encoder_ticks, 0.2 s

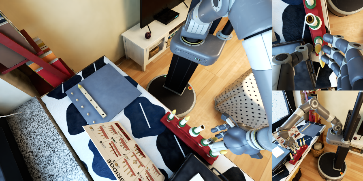R joints -15 43 34 86 -55 83 -119, 536 324 228, -5 -20 -98, -89 45 -5, 21, tips 0 -23 176, 30 21 178, 0 21 178, -30 21 178. Torso joints 787. Base. Camera 792 99 831, -39 -30 -87, -55 83 -4
1877,2542,2434,3026,1421,2992,691,21,0,-23,176,30,21,178,0,21,178,-30,21,178,787,0,0,2048

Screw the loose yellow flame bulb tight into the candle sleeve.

1909,2560,2491,3025,1368,3015,430,19,0,-21,176,30,19,178,0,18,178,-30,19,178,786,0,0,2048
